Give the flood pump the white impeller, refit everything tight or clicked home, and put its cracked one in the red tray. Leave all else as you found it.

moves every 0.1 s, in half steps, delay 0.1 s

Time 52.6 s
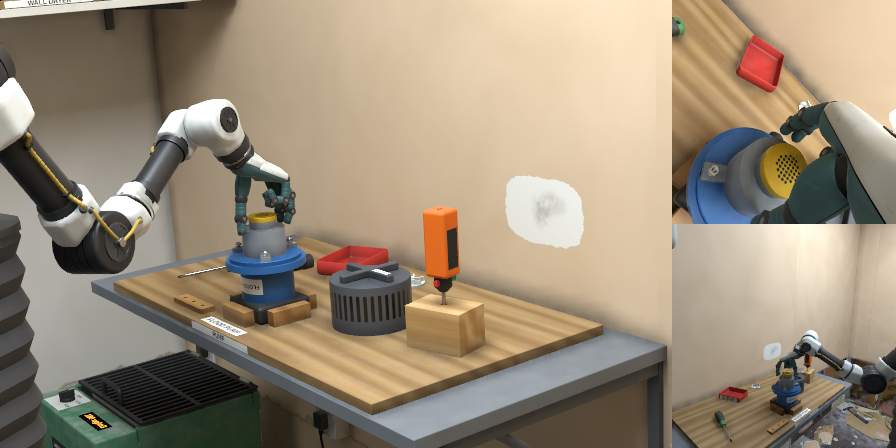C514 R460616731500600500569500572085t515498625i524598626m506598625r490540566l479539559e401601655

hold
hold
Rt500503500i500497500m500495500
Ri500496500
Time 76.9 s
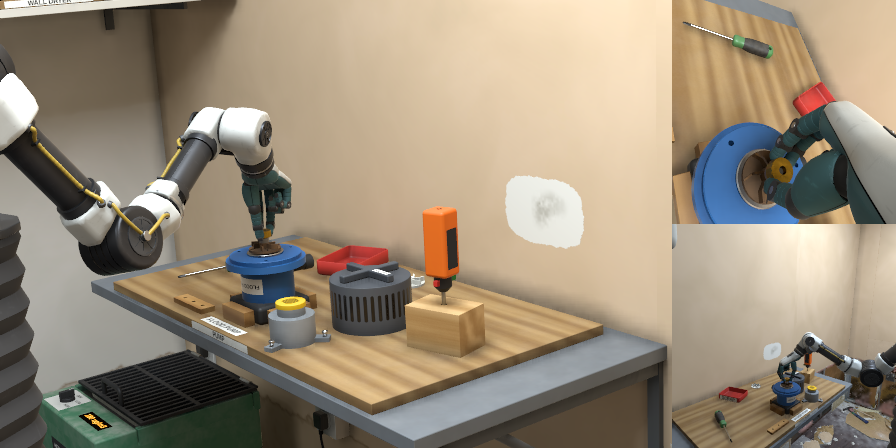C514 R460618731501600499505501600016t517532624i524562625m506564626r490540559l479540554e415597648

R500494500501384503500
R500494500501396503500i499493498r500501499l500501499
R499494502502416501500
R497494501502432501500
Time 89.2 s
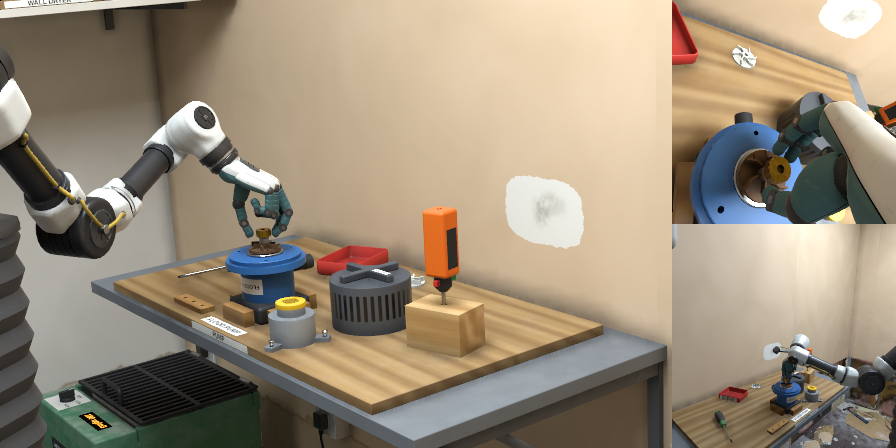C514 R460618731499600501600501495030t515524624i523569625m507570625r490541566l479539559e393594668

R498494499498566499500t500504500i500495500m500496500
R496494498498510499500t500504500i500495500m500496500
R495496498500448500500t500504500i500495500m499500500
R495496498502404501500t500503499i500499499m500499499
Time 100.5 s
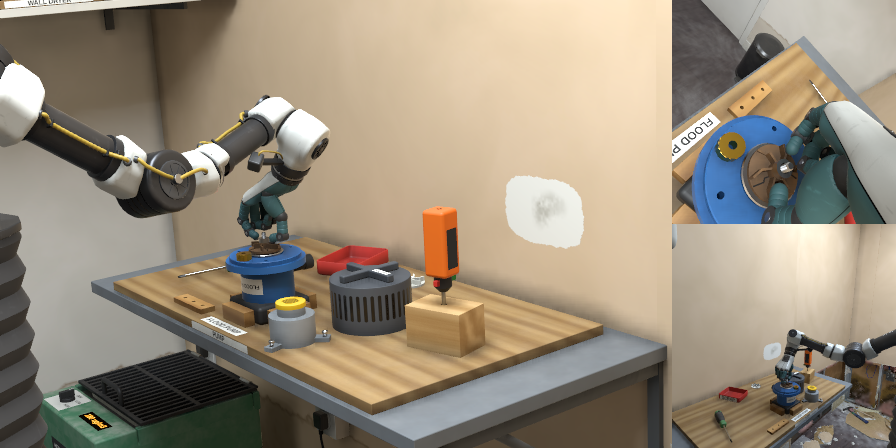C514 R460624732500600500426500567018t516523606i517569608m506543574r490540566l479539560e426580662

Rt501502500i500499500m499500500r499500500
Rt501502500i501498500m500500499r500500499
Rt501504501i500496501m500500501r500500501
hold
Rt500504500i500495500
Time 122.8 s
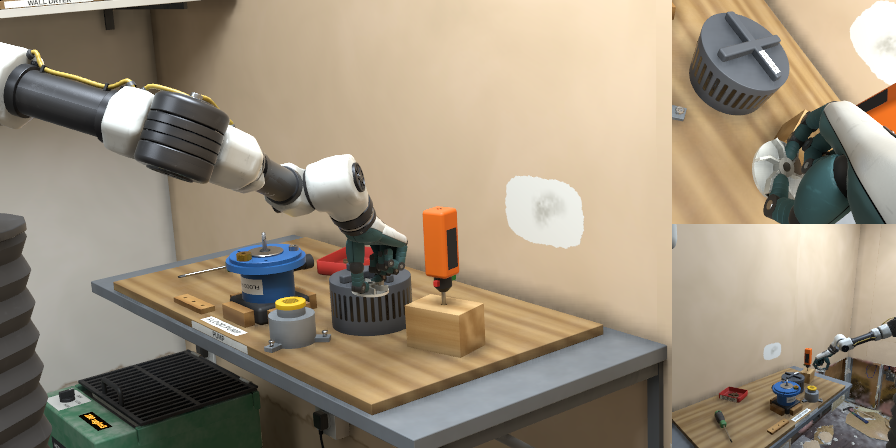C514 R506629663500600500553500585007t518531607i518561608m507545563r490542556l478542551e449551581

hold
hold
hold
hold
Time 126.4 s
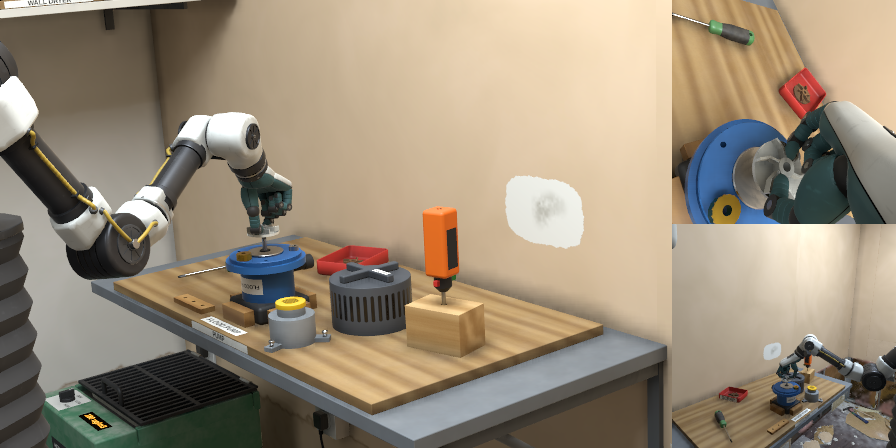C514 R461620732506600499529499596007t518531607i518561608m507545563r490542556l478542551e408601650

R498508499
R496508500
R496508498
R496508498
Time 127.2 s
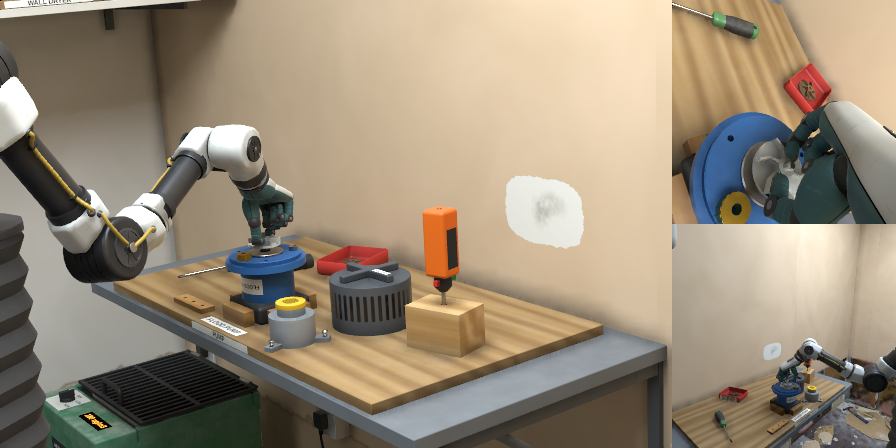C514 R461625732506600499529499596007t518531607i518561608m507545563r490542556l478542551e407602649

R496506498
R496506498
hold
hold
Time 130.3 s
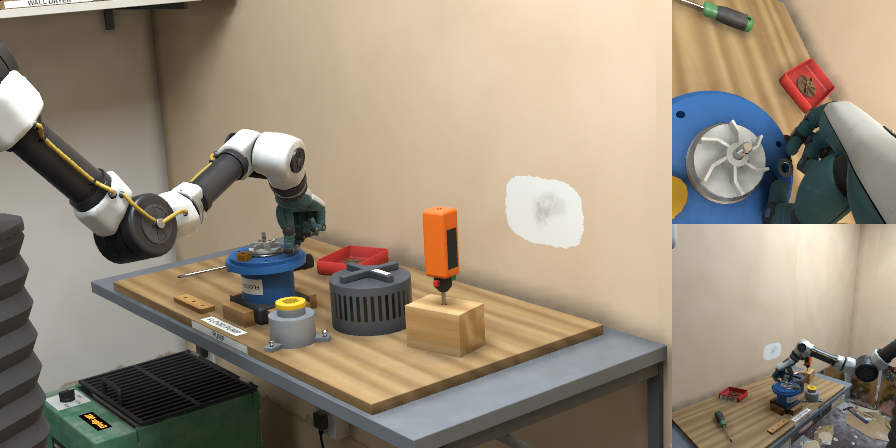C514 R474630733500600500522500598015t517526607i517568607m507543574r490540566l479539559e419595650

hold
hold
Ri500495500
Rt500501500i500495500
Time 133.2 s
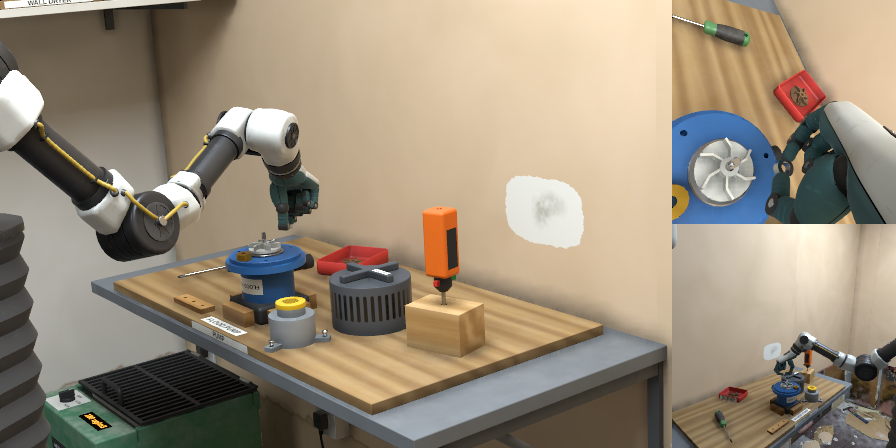C514 R468619733500600500521500598005t518532606i518560608m507545562r490542556l478542551e417596650

R452498494
R473500497
R492498499
hold
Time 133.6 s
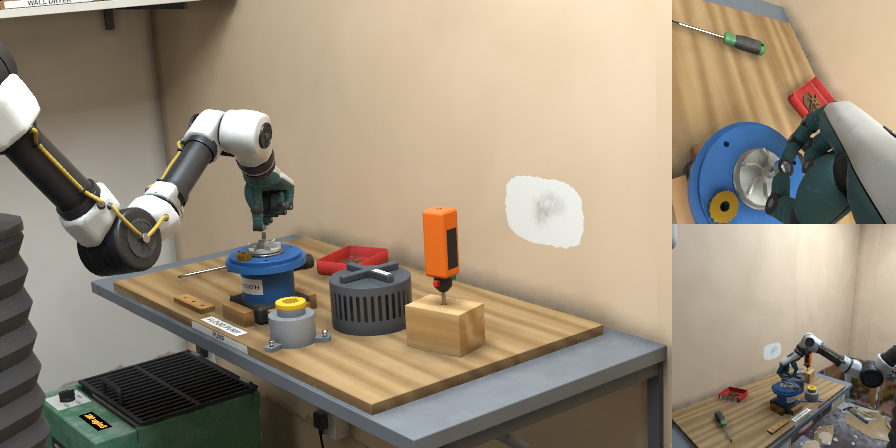C514 R460619731500600500521500598005t518532606i518560608m507545562r490542556l478542551e413599648

hold
hold
R498498499
R498504499
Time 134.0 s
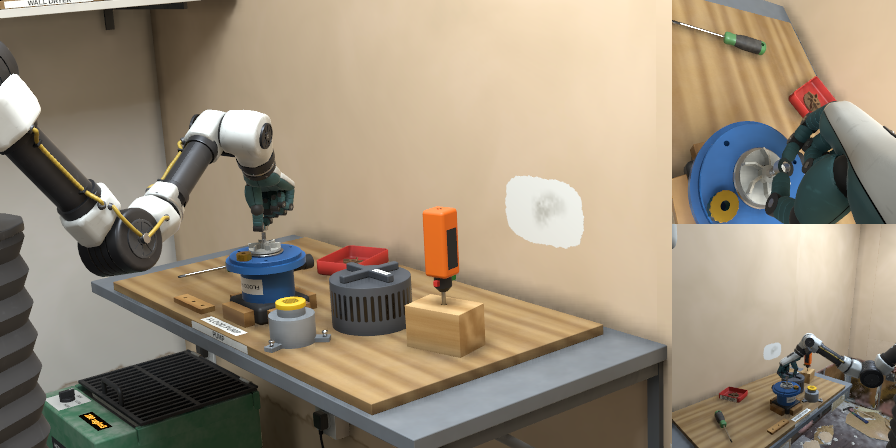C514 R461619731499600500521500598005t518532606i518560608m507545562r490542556l478542551e413599648

R498508499
R496510498
R496508498
R496508498
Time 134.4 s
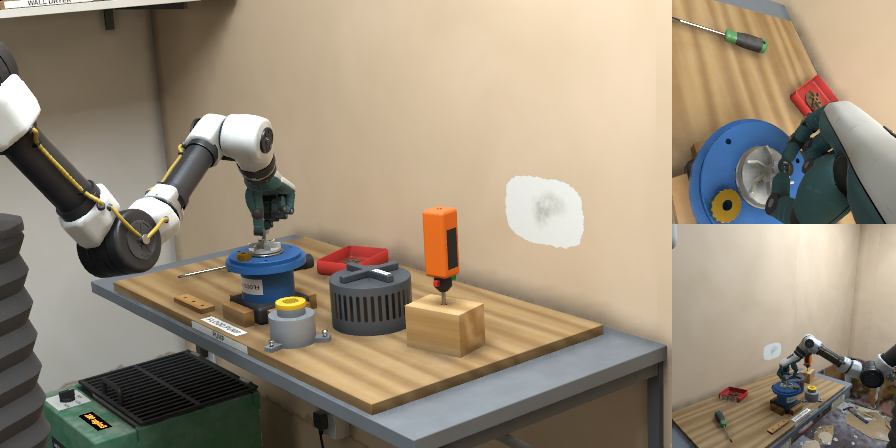C514 R461621731499600500521500598005t518532606i518560608m507545562r490542556l478542551e412599648

R498508499
R498510499
R498510499
R496508498
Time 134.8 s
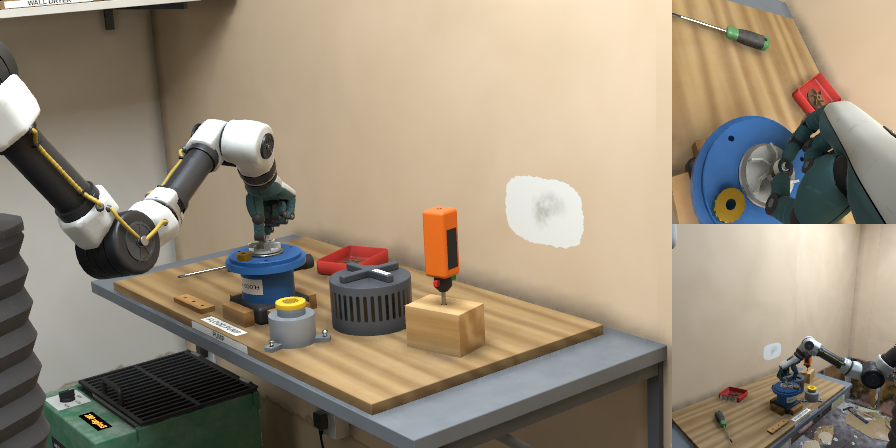C514 R461623731499600500521500598005t518532606i518560608m507545562r490542556l478542551e412600648

R496504498
hold
hold
Rt500503499i501495498r500501500
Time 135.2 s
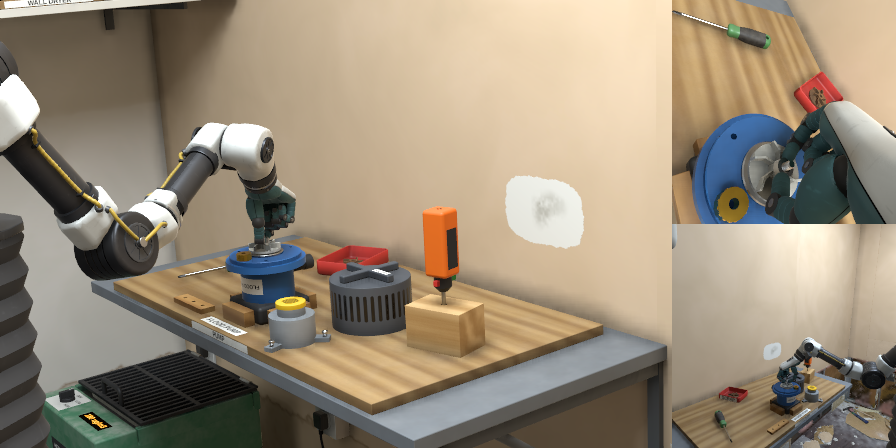C514 R461625731499600500521500598005t518533606i518560608m507545562r490542556l478542551e412600647

Rt500501500i500498500r500501500
Rt500499500i500501500r500499500
R498494499r500499500
R498476499t500497500i500503500
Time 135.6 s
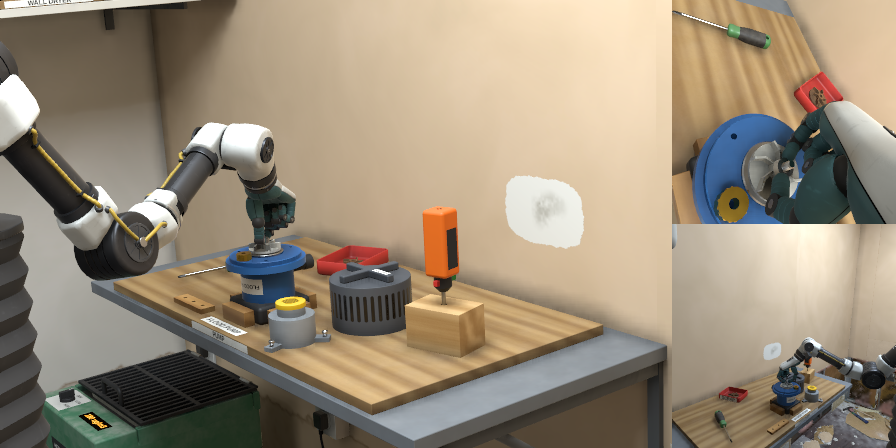C514 R461625731499600500521500598006t518532607i518561608m507545562r490542556l478542551e412600647

R498454499t500499500i500501500
R497440501t499491500i499509500m500499502r500500502l500499501
R496440500t499490500i498511500m500499506r500500504l500499504
R496458498r500499503l500499503
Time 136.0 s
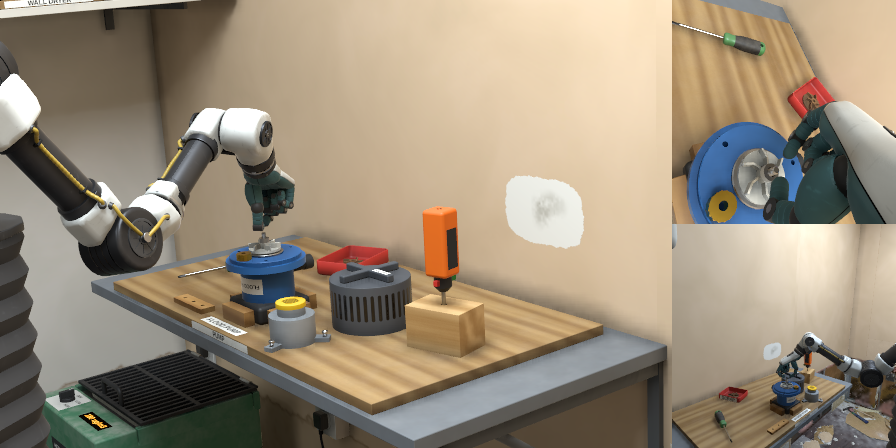C514 R461615732500600500521500598018t517524607i517569608m507545565r490542558l478541552e414598649

Rm500500506r500499506l501499505
Rm499500506
Rr500499504l500500503
Rm500499503l500500502
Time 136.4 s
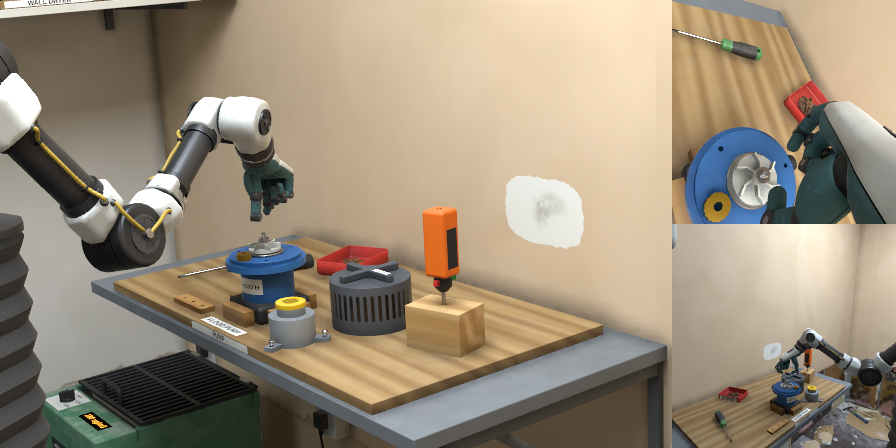C514 R461613731499600500521500598024t517520607i516574608m506544572r490540564l478540557e414598650

Rt500499501i500502501m500499502
Rt501495508i500508510m500500512
Rt501485516i501520516m499512533r500500501
Rt500475515i505526513m499541547
Rt499475509i507521506m500555539l501499501
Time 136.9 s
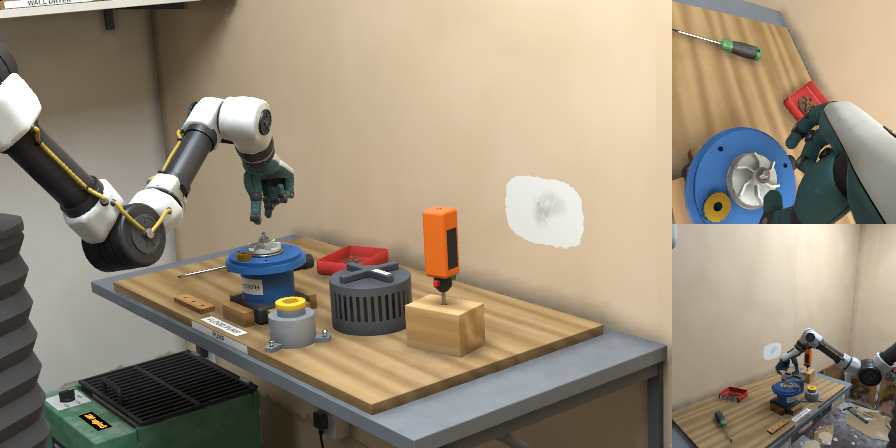C514 R461613731499600500521500598034t518514615i516584619m506544588r491540565l478540558e414598650

Ri503511501m501549518r500500501
Rt498492499i503504499m501527502
Rt498496499i502501500m501512499
hold
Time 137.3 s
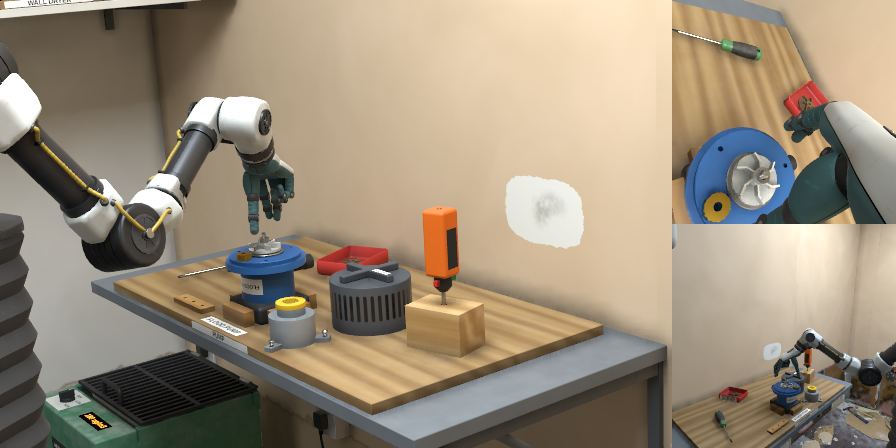C514 R461613731499600500521500598096t516489623i522603625m506603625r491540566l479539559e414598650

hold
hold
R495496498500492500500t500503501i500498501m500498500
R492496494501486498500t500508502i500496501m500496500r499501498l500501498
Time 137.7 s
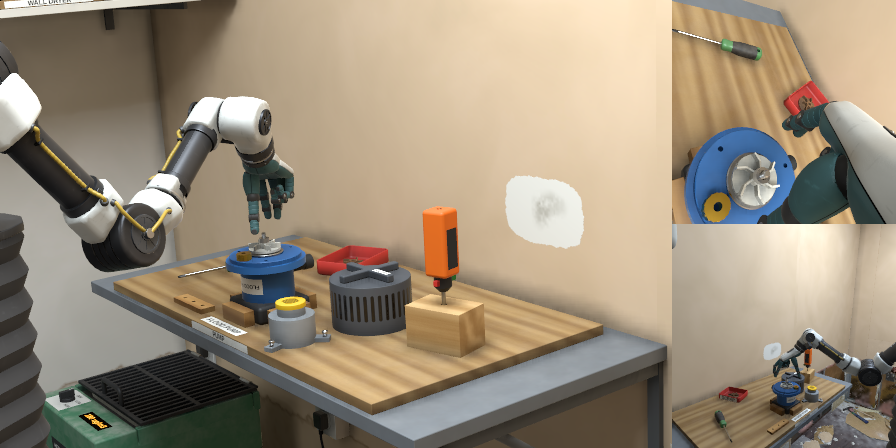C514 R461613731499600500520500598096t515487623i524605625m506606625r491540566l479539559e414598650

R491496491501480498500t500501500i500499500m500499500r499500500l500500501
R489496491500478500500t500506502i500496501m500496500r500500499l500500499
R489496491500476500500t500502500i500497500m500495500r500500501l500500501
R490496489500476500500t500506500i500495500
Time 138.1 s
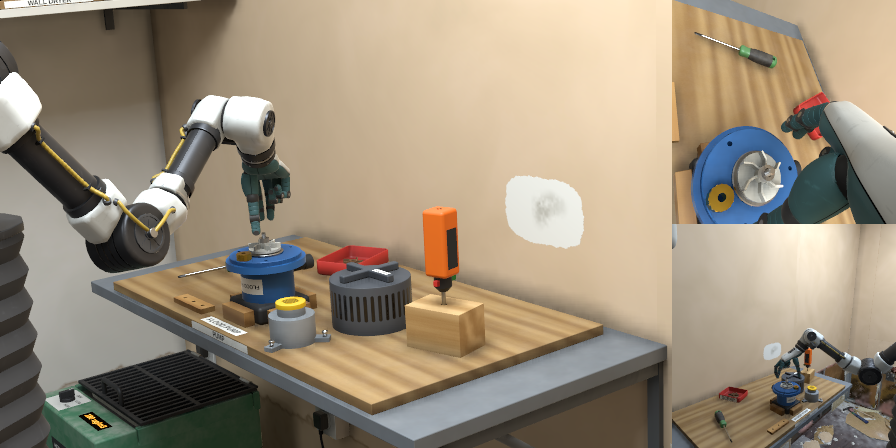C514 R459613730500600500506500600094t515493624i524601626m506602625r490540565l479539559e416597648

R487498490500476500500m500495500l500500501
R487496490500476500500t500501500i500501500m500499500
R487496490500476500500t500506501i500497500m500495500r500500499l500500499
R490496489500476500500t500506500i500495500m500495500r500500501l501500500
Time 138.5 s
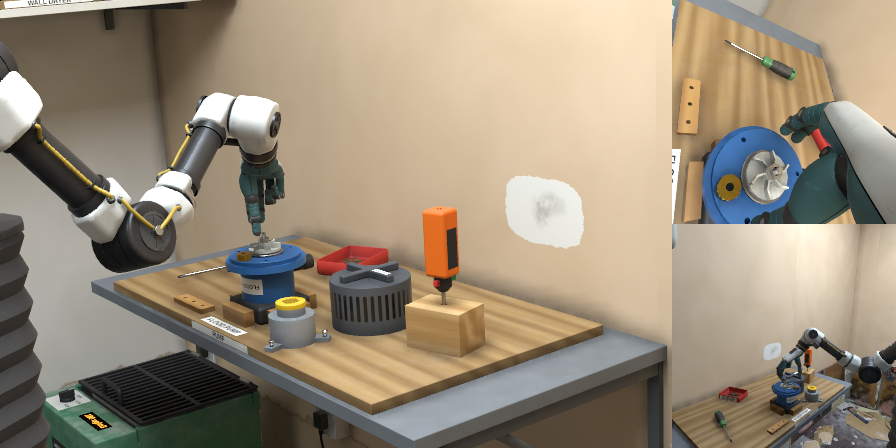C514 R457613728500600500490500599085t515497624i524598626m506597625r490540566l479539560e419597646

R490496489500476500500t500504500i500496500r500500501
R490496489500476500500t500502500i500496500m500495500r500500501l500500501
R487496490500476500500t500504500i500496500m500495500
R487496490500476500500t500503500i500491500m500495500
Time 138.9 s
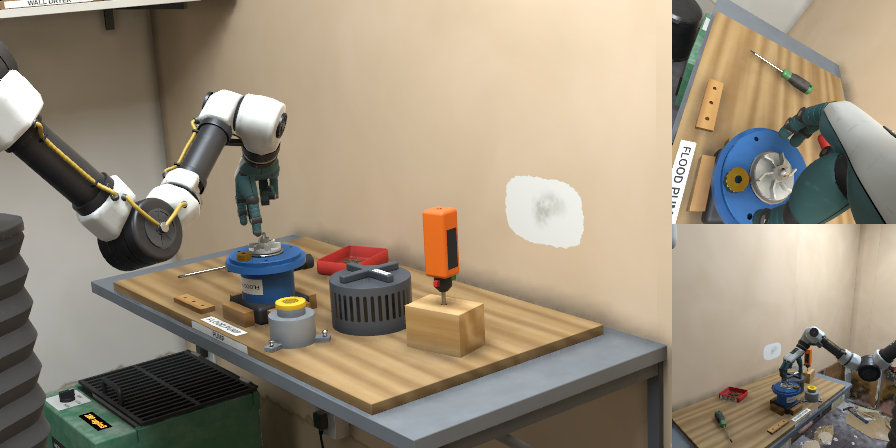C514 R455613726500600500471500596072t515504625i523591626m506590625r490540567l479539560e422595644

R489496491500476500500t500503500i500496500m500495500
R489496491500478500500t500503500i500496500m500495500
R487496490500478500500i500496500m500495500
R487496490500476500500t500509500m500495500
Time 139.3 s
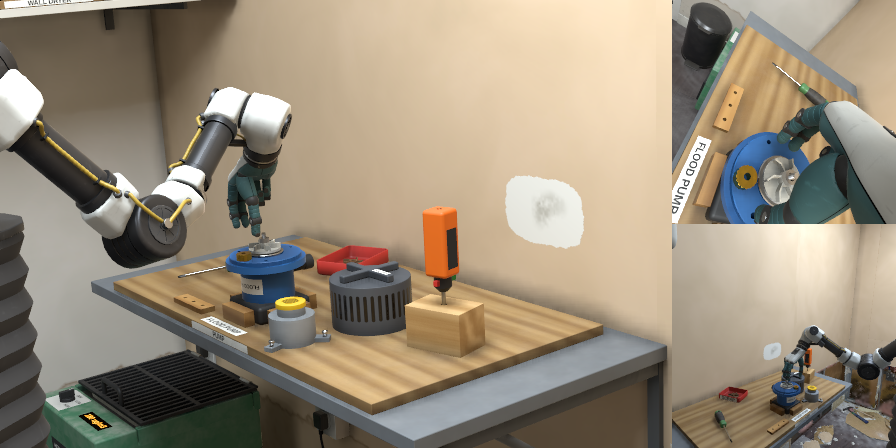C514 R454613724500600500458500591063t515507625i523585626m506585625r490540567l478539560e423594644

R489496491500476500500t500503500i500496500m500495500
R489496491500476500500t500508500i500495500m500495500
R489498491500480500500t500503500i500495500m500495500
R493498492500484500500i500496500m500497500
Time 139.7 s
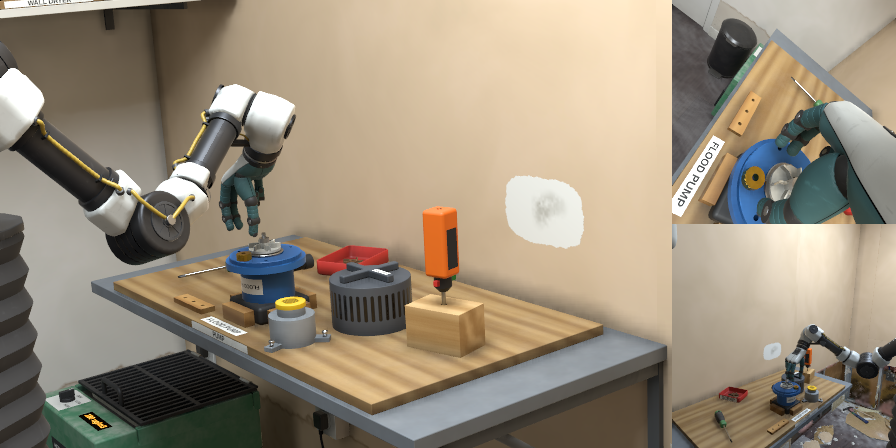C514 R452613722500600500442500582048t515515625i523579626m506578625r490540567l478539560e425593645

Ri500499500
R496496498t500506499i500497499m500497499r500500498l501500499
Rt500502500i500498500m500499500r500500499
Ri501500500m500501500
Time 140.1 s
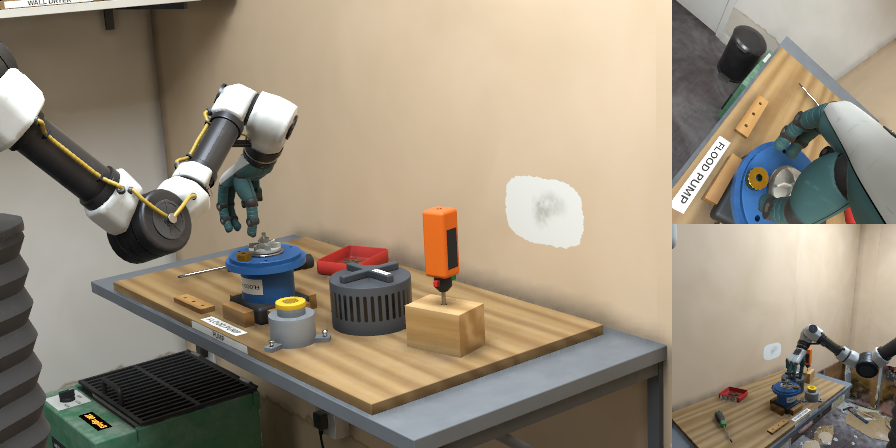C514 R452613722500600500439500579043t515518624i523576625m506575625r490540566l479539560e425593645

Ri500501500r500500501
R496500498t500503500i500499500m500499500
R496510498t500508498i500496499m500495499r500501498l500500499
R497518501t500503499i500499500m500499500r500501500l500500501
R497526501t500506499i500497500m500497500r500500499l500500499
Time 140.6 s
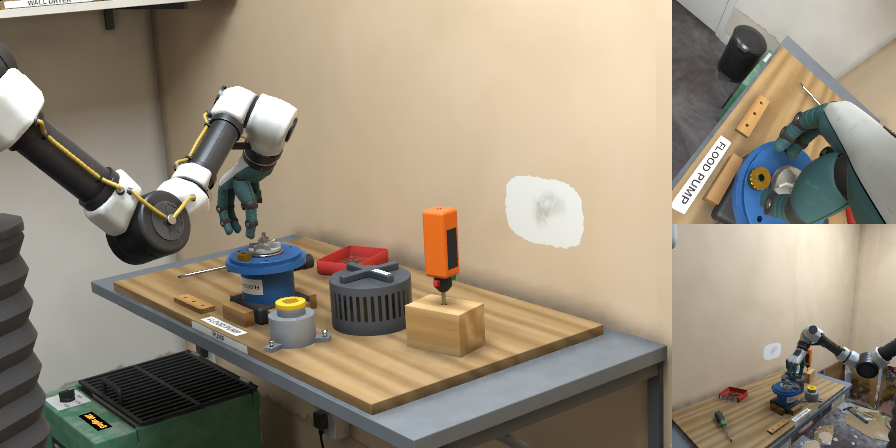C514 R451615722500600500439500579035t515523624i524573625m506573625r490541565l479539559e424593644

R496528500t500499500i500501500m500500501r500500501l500500501
R496528498t500504500i500498500m500497500r500500499l500500499
R496522498t500499501i500499500m500499500r500500501l500500501
R496520498t500504500i500497500m500497499r500500499l500500499
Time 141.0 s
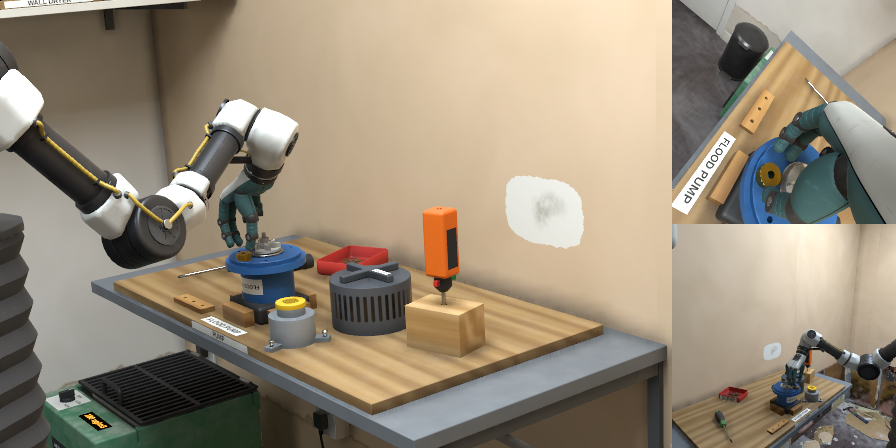C514 R451621722500600500439500579033t515524624i524573625m506572625r490540565l479539559e423595644

R496516498t500499500i500500501m500499500r500500501l500500501
R498512499t500506499i500497500m500496499r500500499l500500499
R498506499t500503500i500495500m500496500r500500501l500500501
R498502499i500494500
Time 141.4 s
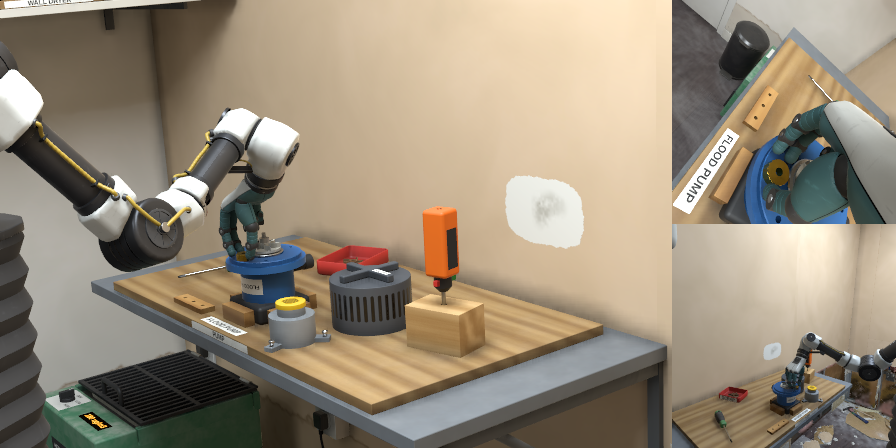C514 R451625722500600500439500579026t515528624i524569625m506568624r490540565l478539559e422596644

Rt500501501i500495500m500497501
Rt500502501i500495500m500496501
Rt500503501i500494500m500496501
Rt500504500i500495500m500495500
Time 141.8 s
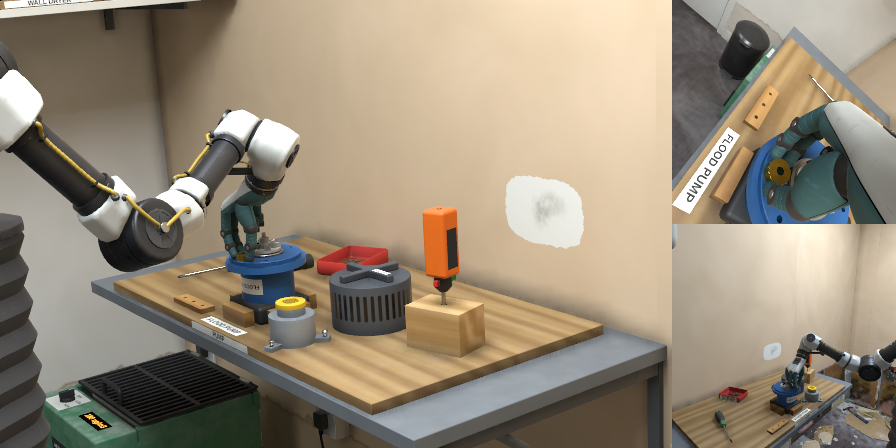C514 R451625722500600500439500579020t515529625i524563626m506565626r490540566l478539560e422595644

Rt500503499i500499499m500498499
Rt500509498i499497499m500496498r500500499l501500499
Rt501514496i499495498m500494497r500500497l501500497
Rt501516495i499493498m500493497
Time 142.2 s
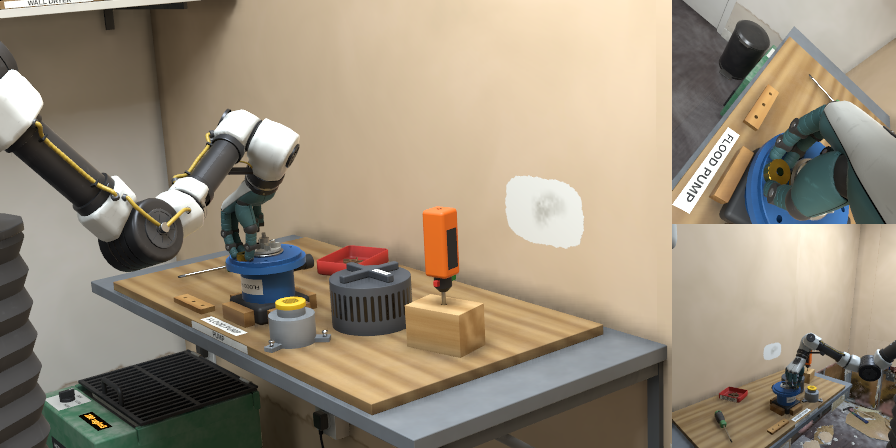C514 R451625722500600500439500579018t516530625i524562625m506564626r490540565l479539559e422595644

Rt501516495i499492498m500492497r500500497l501500497
R496494500r500500497l501500498
R496490500l501500498
R496480498r500500497l500500498
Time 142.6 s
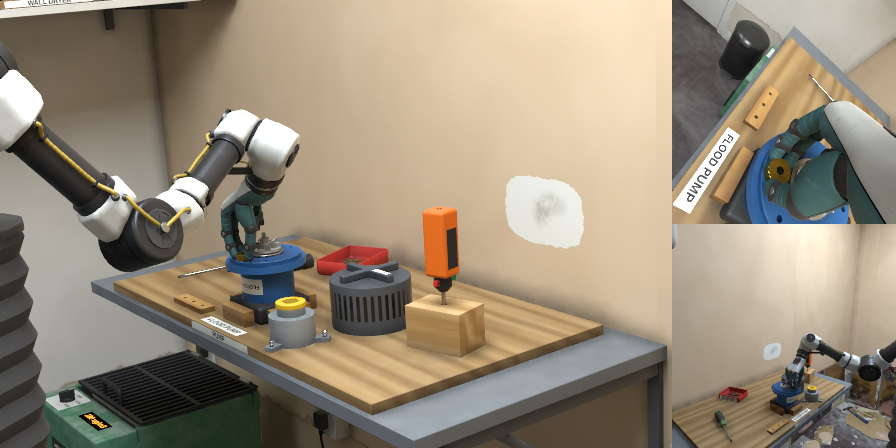C514 R451625722500600500439500579017t516531624i524562626m506563626r490540562l479539556e422596644

R498466499
R498456499t501514496r500500497l500500498
R497448501
R508454512r500501498l500501498
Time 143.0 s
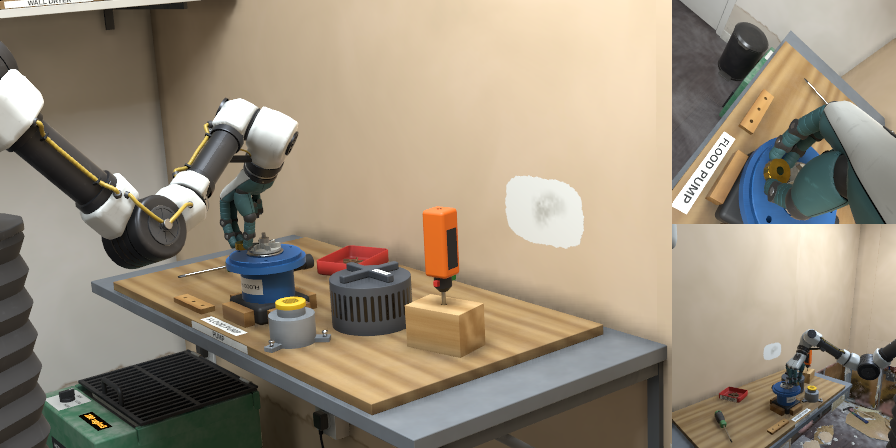C514 R451619722500600500439500579017t516531624i524562626m506563626r491540559l479539553e423594644

R527466532
R539486544
R541494545r499501499l500501499
R529498533
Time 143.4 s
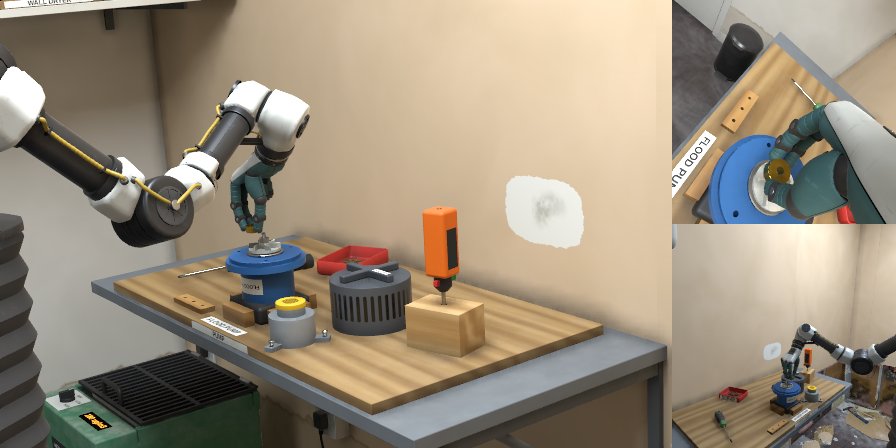C514 R458614729500600500439500579017t516531624i524562626m506563626r490541557l479541552e426586654

hold
R499496502r500501499l500501499
hold
hold
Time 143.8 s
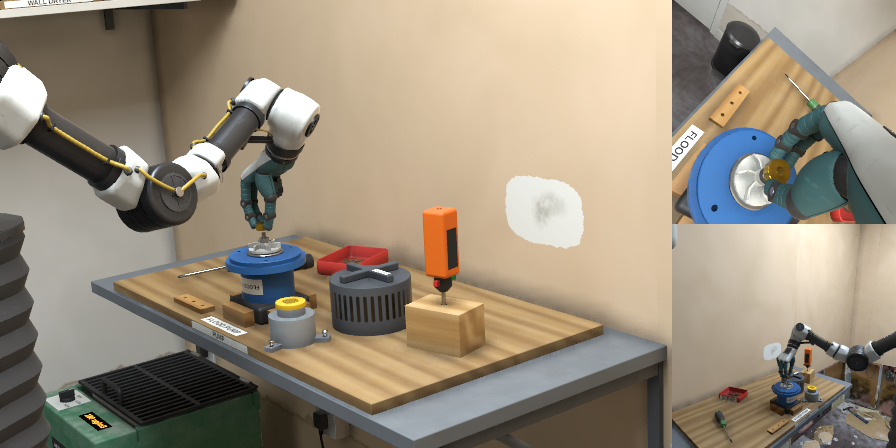C514 R460614731500600500439500579017t516531624i524562626m506563626r490542556l478542551e426584657

R498498499
R497502501
R496504500
R496506498
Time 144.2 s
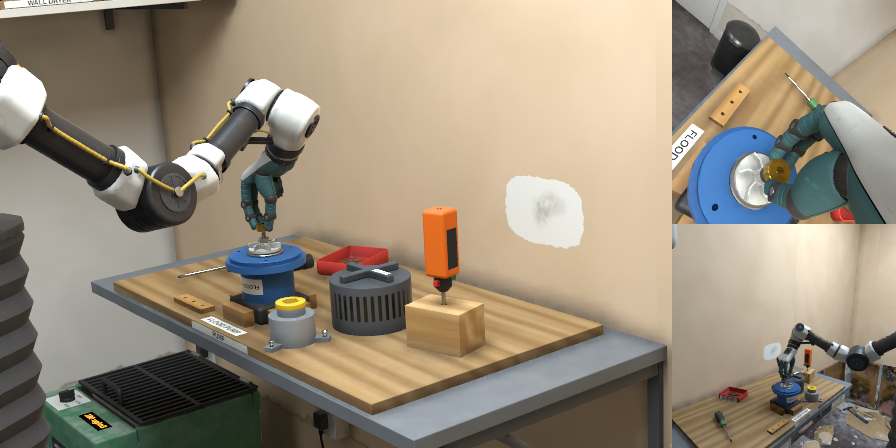C514 R460614731500600500439500579017t516531624i524562626m506563626r490542556l478542551e426584657

R496508498
R496506498
R496506498
hold
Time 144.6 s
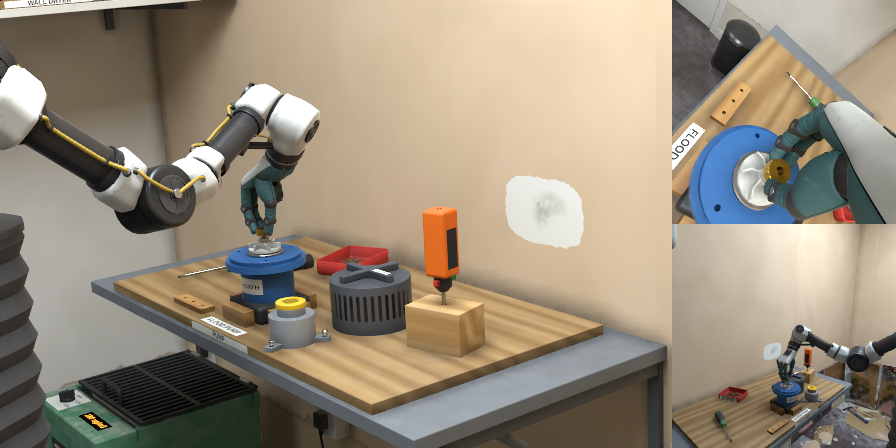C514 R460617731500600500439500579017t516531624i524562626m506563626r490542556l478542551e426585656

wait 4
R498498499
R498500499500506500500
R498500499498544499500
R496500498498586499500
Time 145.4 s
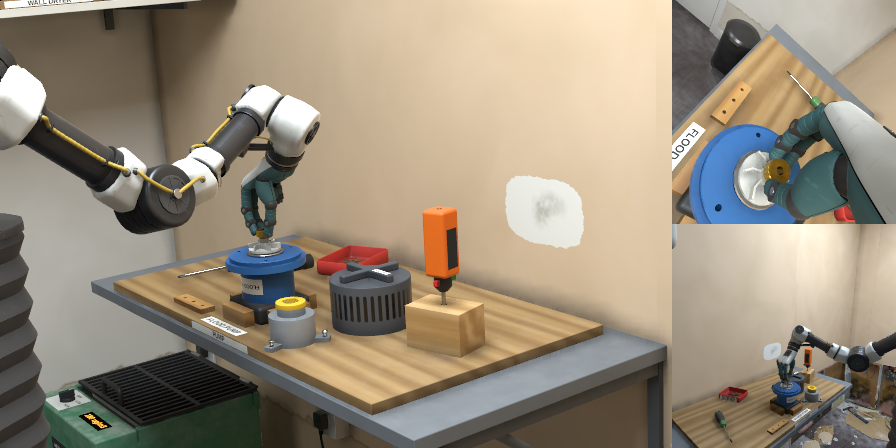C514 R460617731500600500440500580017t516531624i524562626m506563625r490542556l478542551e426585656

R496500498500610500500
R496500498500616500500
R496500498501616498500
R496500498501616498500
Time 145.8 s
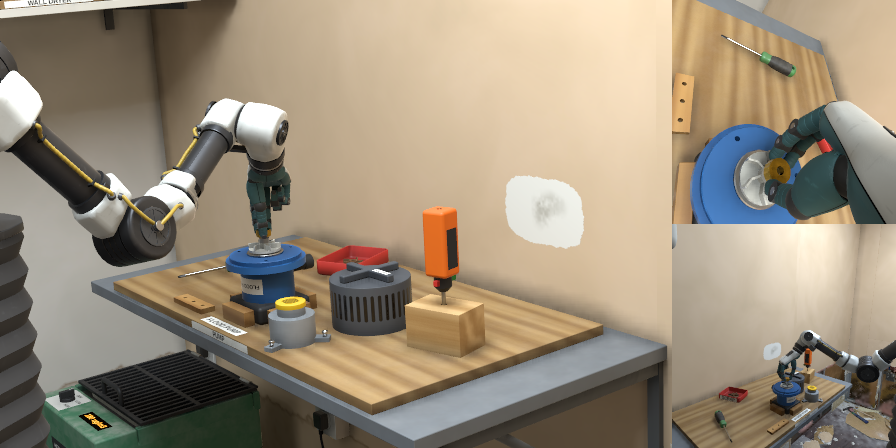C514 R460617731499600500512500599016t515531624i524562626m506563625r490542556l478542551e412599649

R496500498499616497500
R496500498498616499500
R496500498498616499500
R496500498498616499500
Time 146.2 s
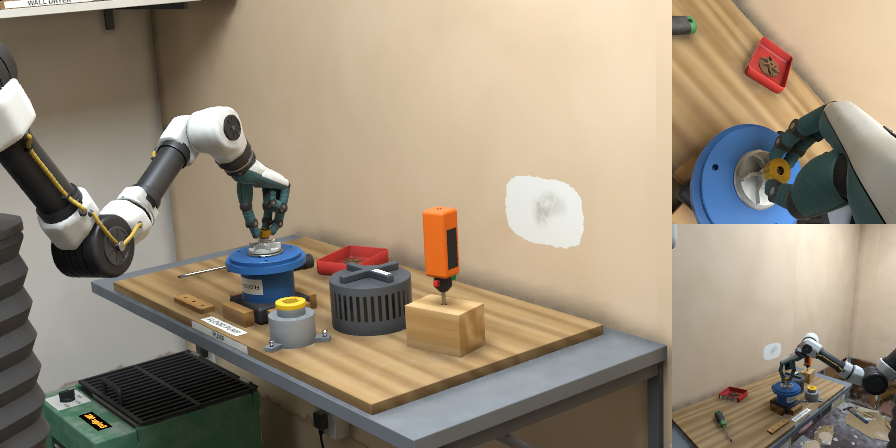C514 R460617731499600500579500562016t515531624i524562626m506563625r490542556l478542551e397600659

R496500498498616499500
R496500498498616499500
R496500498498616499500
R496500498498608499500t502511497i498494498m500494498r500501500
